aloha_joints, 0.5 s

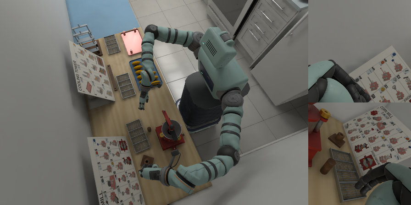R joints 116 49 -89 99 96 -47 52, 565 33 129, 2 12 -99, 70 71 10, 44, tips 13 11 104, 18 67 105, 3 67 105. L joints 94 77 -35 62 122 -88 35, 659 385 339, 19 -38 -91, -97 8 -24, 0, tips 18 -37 67, 15 -39 104, 5 -37 62. Torso joints 149. Base. Camera 605 408 1047, -10 -37 -92, -94 33 -3
[1.635, 1.347, -0.609, 1.086, 2.131, -1.541, 0.609, 0.00, 0.018, -0.037, 0.067, 0.015, -0.039, 0.104, 0.005, -0.037, 0.062, 2.017, 0.860, -1.554, 1.730, 1.675, -0.827, 0.902, 0.55, 0.013, 0.011, 0.104, 0.018, 0.067, 0.105, 0.003, 0.067, 0.105, 0.149, 0.000, 0.000, 0.000]

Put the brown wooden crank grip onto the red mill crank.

[1.640, 1.349, -0.611, 1.094, 2.125, -1.540, 0.617, 0.00, 0.018, -0.038, 0.068, 0.015, -0.041, 0.105, 0.005, -0.037, 0.062, 2.027, 0.474, -1.502, 1.307, 1.913, -0.937, 0.538, 0.55, 0.013, 0.011, 0.104, 0.018, 0.067, 0.105, 0.004, 0.067, 0.105, 0.148, 0.000, 0.000, 0.000]
